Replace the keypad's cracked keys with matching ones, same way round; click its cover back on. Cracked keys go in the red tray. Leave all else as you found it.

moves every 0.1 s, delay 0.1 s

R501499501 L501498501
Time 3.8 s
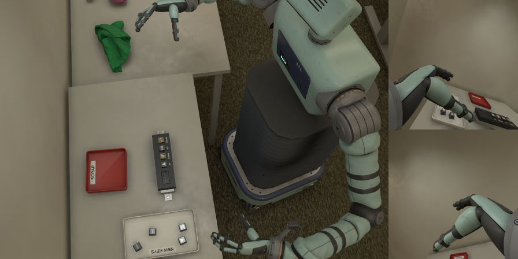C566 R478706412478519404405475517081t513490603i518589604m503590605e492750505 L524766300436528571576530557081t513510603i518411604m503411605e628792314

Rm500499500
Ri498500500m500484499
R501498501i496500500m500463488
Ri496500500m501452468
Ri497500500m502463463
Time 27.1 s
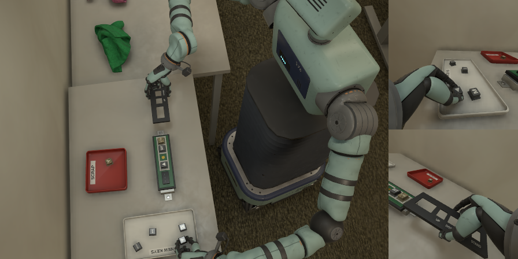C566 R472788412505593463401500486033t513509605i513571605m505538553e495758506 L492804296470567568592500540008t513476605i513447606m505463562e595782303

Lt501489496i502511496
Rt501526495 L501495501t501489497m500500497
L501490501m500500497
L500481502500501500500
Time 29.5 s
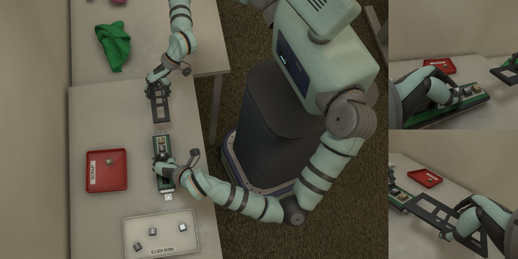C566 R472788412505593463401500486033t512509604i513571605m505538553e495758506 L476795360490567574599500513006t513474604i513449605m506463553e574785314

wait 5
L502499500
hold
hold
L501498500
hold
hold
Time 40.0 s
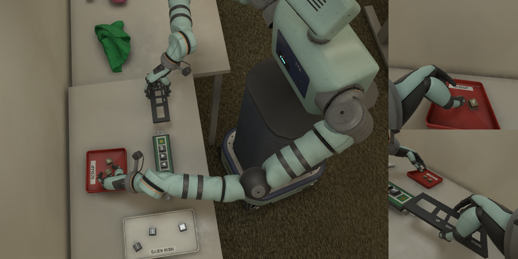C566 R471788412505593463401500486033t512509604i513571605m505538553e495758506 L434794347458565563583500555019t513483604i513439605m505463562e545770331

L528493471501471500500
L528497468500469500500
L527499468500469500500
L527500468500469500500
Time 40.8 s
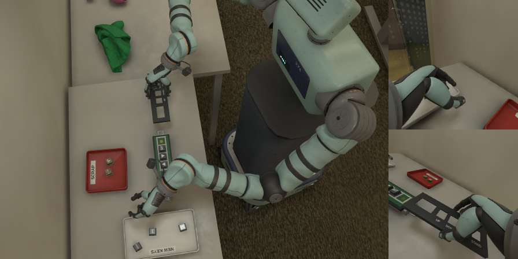C566 R472788412505593463401500486033t512509604i513571605m505538553e495758506 L457791318425565505507500600018t513483604i513440605m505463562e561791333

L523502473500469499500e490501519
L522502473500470498500
L518503475500473498500
L513504479501478499500
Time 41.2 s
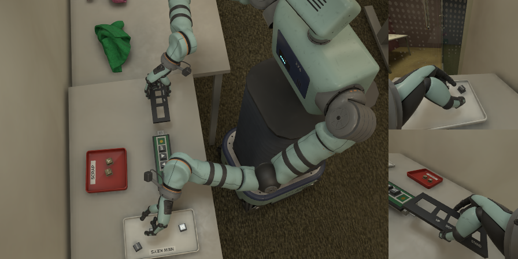C566 R472788412505593463401500486033t512509604i513571605m505538553e495758506 L467792303432566468458500591018t513483604i513440605m505463562e556791342

L505507486501486499500
L499508493500494499500
L499505496
hold
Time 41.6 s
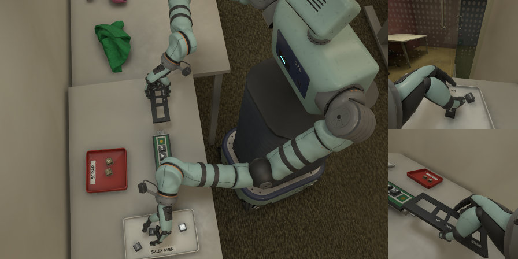C566 R471788412505593463401500486033t512509604i513571605m505538553e495758506 L468795298437567460446500584018t513483604i513440605m505463562e554789344

hold
hold
hold
L498501499
L494503496
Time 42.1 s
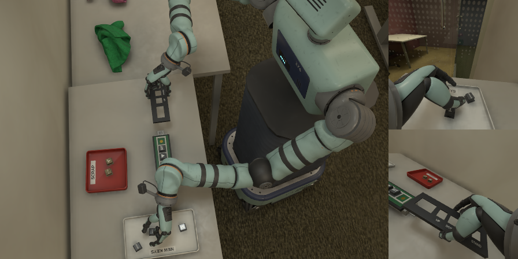C566 R472788412505593463401500486033t512509604i513571605m505538553e495758506 L468796298437567460447500585018t513483604i513440605m505463562e554789344

L488507492
L484510490
L487512491
L492512494
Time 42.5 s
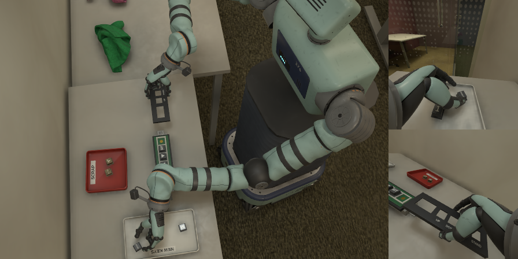C566 R471788412505593463401500486033t512509604i513571605m505538553e495758506 L461800294438567460446501584018t513483604i513440605m505463562e550784342

L496510496
L499507498
L501503500
hold
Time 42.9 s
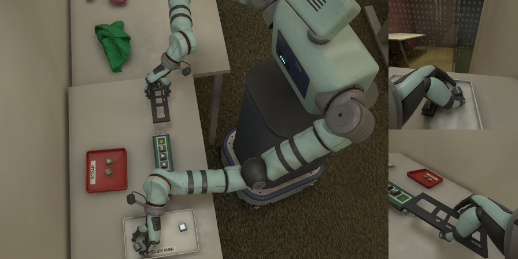C566 R472788412505593463401500486033t512509604i513571605m505538553e495758506 L459805293437567460447501585018t513483604i513440605m505463562e548781341

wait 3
Lt500496500i500504500
hold
Lt500496500i500504500
Lt500496500i500504500
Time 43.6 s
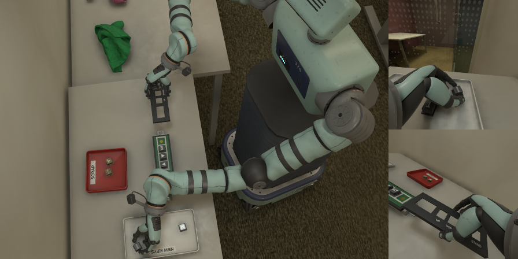C566 R472788412505593463401500486033t512509604i513571605m505538553e495758506 L459805293437567460447500585013t513479604i513443605m505463562e548781341

Li500504500
Lt500497500i500504500
Lt500497500i500504500
Lt499496500i500505500
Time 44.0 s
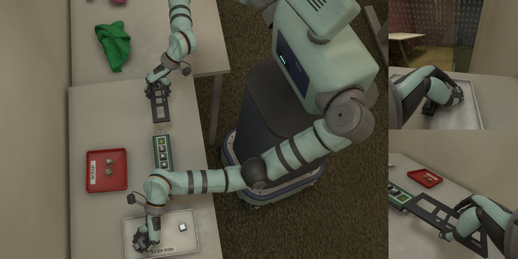C566 R472788412505593463401500486033t512509604i513571605m505538553e495758506 L459805293437567460447500585008t513476604i513447605m505463562e548781341

Lt499500500i500501500
Lt500497499i500504498
Lt501492498i501508497m500500498
Lt501489497i501510497m500500497
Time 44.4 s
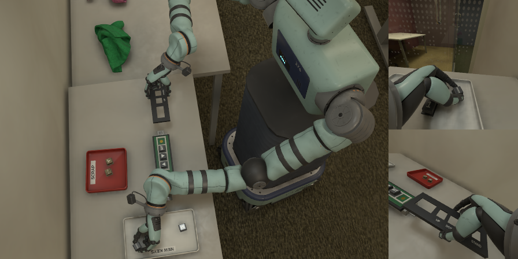C566 R472788412505593463401500486033t512509604i513571605m505538553e495758506 L459805293437567460447500585007t513476604i513448605m505463562e548781341

L501495499500502500500t501490497
L502490499500505500500t501490497i502510497m500500497
L504484501500510500500t501490497e512507488
L507478505501516500500m500500497
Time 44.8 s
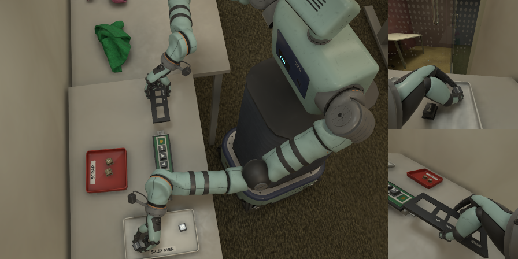C566 R471788412505593463401500486033t512509604i513571605m505538553e495758506 L459802293435567464452500587006t513474604i513449605m505463559e549782340

L513480512500523500500
L520489521500527501500
L524496527500529501500m500500498e544524481
L526499530500531500500e545518477
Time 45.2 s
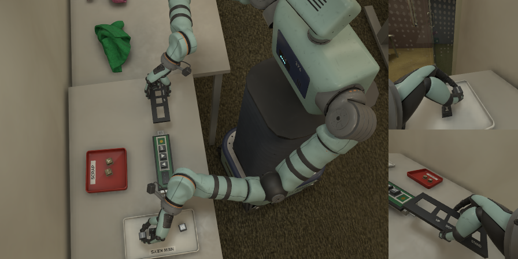C566 R472788412505593463401500486033t512509604i513571605m505538553e495758506 L465796301426567489485500599006t513474604i514449605m505463556e562791334

L526500530500531499500e543511477
L524500530500530500500m500500498e540504476
L523499529501530500500
L523500527501531500500
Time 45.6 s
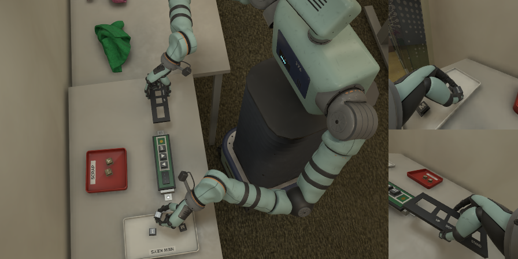C566 R472788412505593463401500486033t512509604i513571605m505538553e495758506 L478796317431567527536501593006t513474604i514449605m505463554e585797321

L522499526501531500500
L520499526501531500500
L519499525501531500500
L519499525501530499500
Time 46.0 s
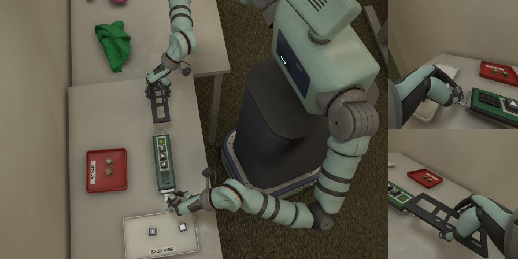C566 R472788412505593463401500486033t512509604i513571605m505538553e495758506 L487796330450567555575501566006t513474604i514449605m505463553e597790309

L519498525500530499500
L519498525500531500500
L517503523501528500500
L513510518501523500500
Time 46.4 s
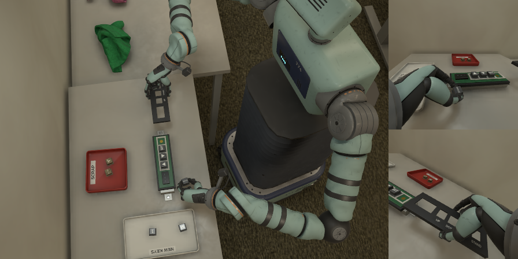C566 R472788412505593463401500486033t512509604i513571605m505538553e495758506 L495796340476568570595501532006t513474604i514449605m505463553e600782303

L509515512501516500500
L504518506
L501516502
L501510500
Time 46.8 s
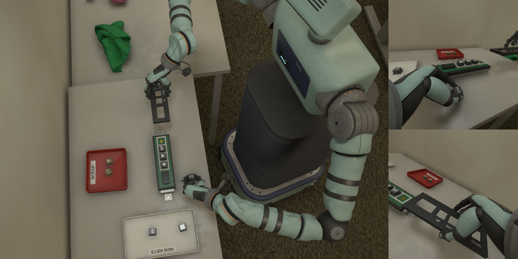C566 R472788412505593463401500486033t512509604i513571605m505538553e495758506 L499804345489567574599501514006t513474604i514449605m505463553e599783304

L501504500
hold
hold
Lt501493498i500508497m500499499
Lt500498499i500503499m500499500
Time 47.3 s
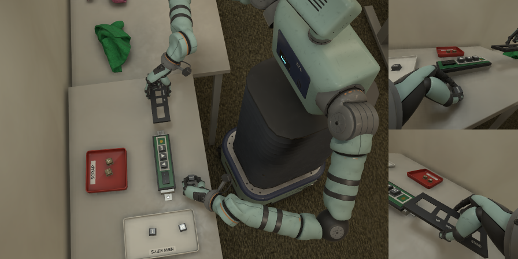C566 R472788412505593463401500486033t512509604i513571605m505538553e495758506 L499806345489567574599500514006t513474604i514449605m505463553e599784304

Lt500501500i500499500m500501500
Lt500501500i501498500m500501501
Lt500501500i500498500
Lt500502500i500498500
Lt500506500i500493500m500500501
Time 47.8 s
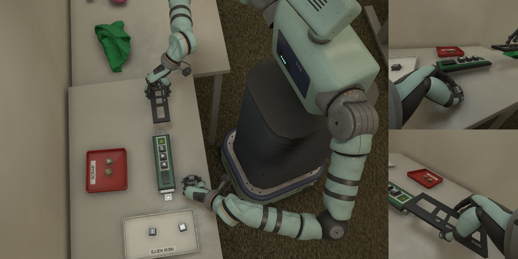C566 R472788412505593463401500486033t512509604i513571605m505538553e495758506 L499806345489567574599500514009t513477604i513446605m505463554e599784304

Lm500500505
Li499495500
Lt499502500m500500505
Lm500500505
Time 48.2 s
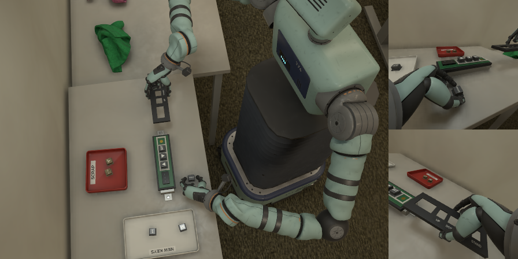C566 R472788412505593463401500486033t512509604i513571605m505538553e495758506 L499806345489567574599500514017t513482604i513440605m505464558e599784304

L501493500500499500500
L501486501500496500500m500500502
L504478501500489500500m500500501e506497497
L507475502500482500500e511499499
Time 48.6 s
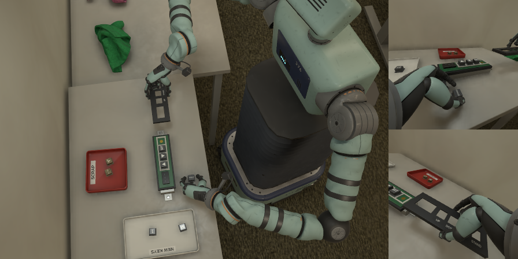C566 R472788412505593463401500486033t512509604i513571605m505538553e495758506 L499802344486567573598500519018t513482604i513440605m505464562e600783303

L510482504500476500500e515509506
L513491505500472500500e515524519
L513496504500470500500e512534530
L512497504500469500500
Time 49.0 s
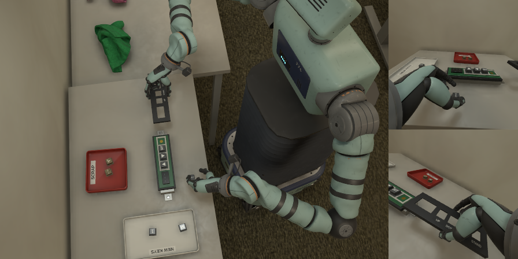C566 R472788412505593463401500486033t512509604i513571605m505538553e495758506 L503796345456567560581500559018t512482604i513440605m505464562e608791310

L512497505500469500500
L512497505500470500500
L512498505500470500500
L511498505500469500500
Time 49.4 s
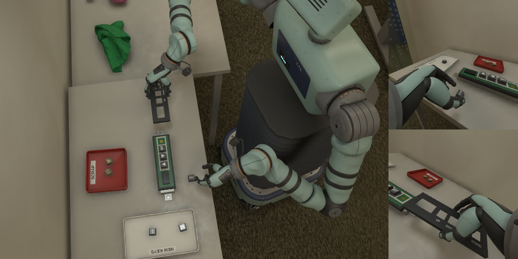C566 R472788412505593463401500486033t512509604i513571605m505538553e495758506 L508795346434567534545500589018t512482604i513440605m505464562e607806331

L510498506500469500500
L510499506500470500500e482514558
L508499506500472499500e483507549
L505500505499476499500e483502540
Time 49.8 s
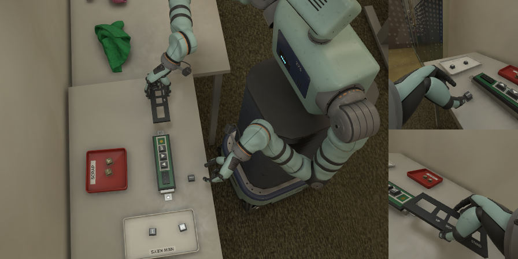C566 R472788412505593463401500486033t512509604i513571605m505538553e495758506 L511794347425566501501499600018t512482604i513440605m505464562e600813356

L499503503499486499500
L495507501500494499500
L496505500
hold
